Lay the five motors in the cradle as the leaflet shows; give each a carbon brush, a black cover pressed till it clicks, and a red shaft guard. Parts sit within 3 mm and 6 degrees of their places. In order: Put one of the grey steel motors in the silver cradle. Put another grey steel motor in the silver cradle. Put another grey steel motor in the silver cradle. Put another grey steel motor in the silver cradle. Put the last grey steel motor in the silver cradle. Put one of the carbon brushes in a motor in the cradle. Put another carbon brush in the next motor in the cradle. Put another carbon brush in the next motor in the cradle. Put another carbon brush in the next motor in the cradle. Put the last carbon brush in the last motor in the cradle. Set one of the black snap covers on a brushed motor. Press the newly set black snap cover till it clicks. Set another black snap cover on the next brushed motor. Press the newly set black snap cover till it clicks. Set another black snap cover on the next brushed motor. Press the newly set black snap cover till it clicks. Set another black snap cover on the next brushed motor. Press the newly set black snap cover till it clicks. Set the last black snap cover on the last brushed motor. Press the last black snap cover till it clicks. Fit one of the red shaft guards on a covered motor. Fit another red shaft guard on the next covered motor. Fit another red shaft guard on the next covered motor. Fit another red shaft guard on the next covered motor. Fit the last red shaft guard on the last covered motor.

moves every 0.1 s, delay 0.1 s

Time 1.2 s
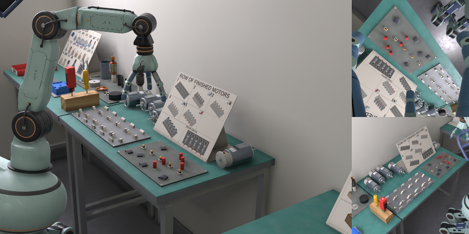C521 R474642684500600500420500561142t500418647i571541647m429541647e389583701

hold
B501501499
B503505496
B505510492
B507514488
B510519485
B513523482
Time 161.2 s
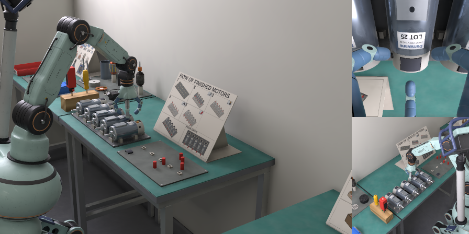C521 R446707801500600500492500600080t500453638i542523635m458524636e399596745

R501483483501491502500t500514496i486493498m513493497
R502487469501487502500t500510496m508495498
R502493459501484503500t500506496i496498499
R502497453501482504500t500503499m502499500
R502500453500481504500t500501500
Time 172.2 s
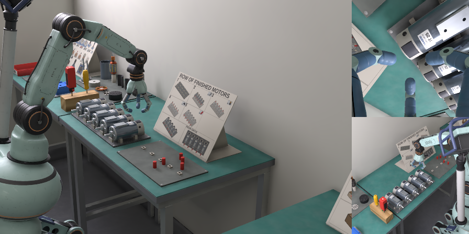C521 R459695781500600500414500551048t500468634i528516633m472516633e398591734

Rt500480512i518510513m482511513
Rt500463513i529517514m471517514
Rt500462508i534519509m466520509
Rt500470502
Rt500483499i516509499m484509499
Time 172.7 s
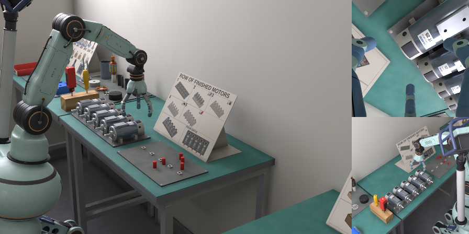C521 R459695781500600500414500551131t500426648i564536648m436537648e398591734

Rt500492499
Rm496502499
R500499500500501499500t500505500i495497500m504497500
R499495496500508500500t500512500i490494500m510494500
R498490490500515500500t500511499i490495499
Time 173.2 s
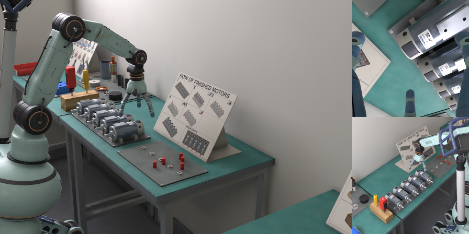C521 R459695780500600500417500556136t500424648i565537647m434538647e397591734

R497489482500522500500t500509499i491495499m509495499
R496490475500528500500t500506499i490495499m509495499
R496492472500530500500t500505500i489494500m509495500
R496494471500531500500t500506500i489494500m510495500
R495495471500532501500t500507500i489493500m511494500
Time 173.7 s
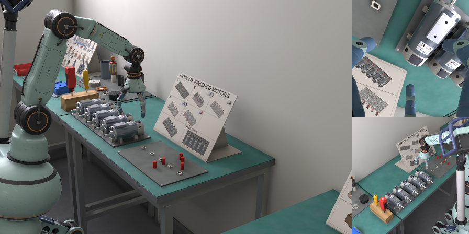C521 R457690767501600501455500589105t500436647i550529646m448530647e391586727

R495495470499531501500t500508500i489494500m510494500
R495496470499531500500t500508500i489494500m510494500
R495496470500532500500t500508500i489494500m510494500
R495496470500532501500t500509500i490494500m510494500
R496497471499531501500t500509500i490494500m511494500
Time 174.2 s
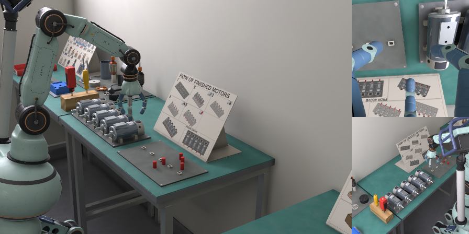C521 R454687751500600501514499599073t500448647i534520646m463521647e383583721

R496497471499531500500t500511500i490494500m511494500
R495497470499531500500t500512500i490494500m511494500
R495497470500531500500t500512500i490494500m511494500
R496498470500531500500t500512500i496498500m505497500
R496498470499531501500t500512500i496498500m505497500
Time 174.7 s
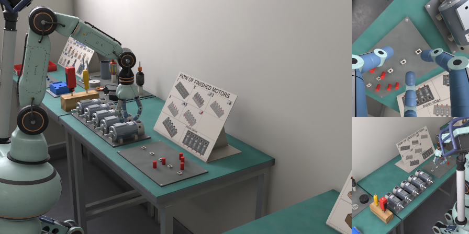C521 R452686734501600501567499574040t500465647i521512646m478513647e376581718

R496498471499531501500t500512500i498499500
R495499470499531500500t500506498i490494497m511494496
R495498470500531500500t500504500i499499500m501499500
R495498471500530500500t500508497i490494496m510494495
R496499473499528500500t500517493i483490490m517490490
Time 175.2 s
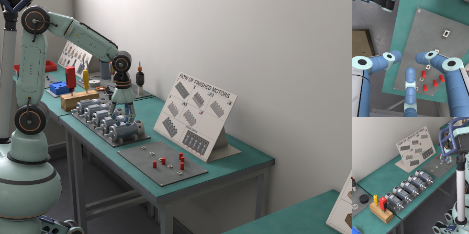C521 R449685718500600501597499524023t500478646i516509645m484509645e372581718

R497499478499524500500t500500501i504502501m497502501
R497500484499518501500i509505504
R498500491499509501500
R500500497500503500500
hold
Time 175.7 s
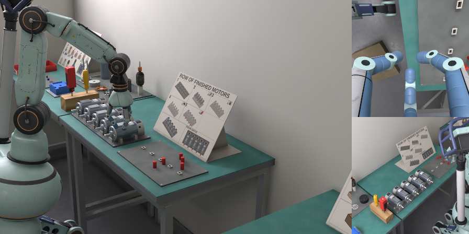C521 R448684711500600500600500496027t500478647i518510646m482510646e371581718

hold
hold
B497497500
B492491500
B486485500
B480479501
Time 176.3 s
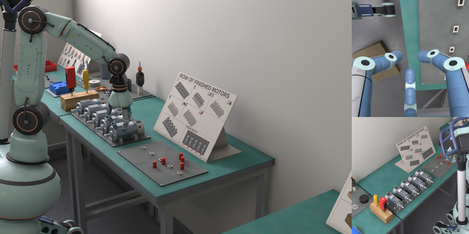C521 R448684706500600500600500496028t500478647i519511647m482511646e371581714

B476475501
B472471501
B469467501
B467466501
B466465501
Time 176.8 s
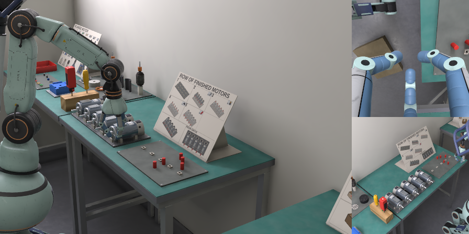C521 R443684684500600500600500497028t500478647i519511647m482511646e366581692

B467465501
B468466501
B470469501
B474473500
B478477500
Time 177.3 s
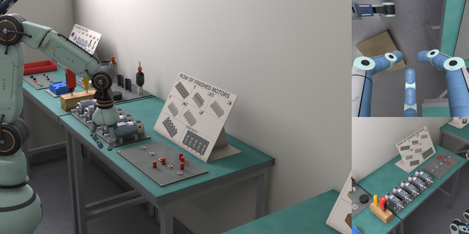C521 R439684660500600500600500497028t500478647i519511647m482511646e362581668

B483482501
B488488501
B494494500
hold
hold
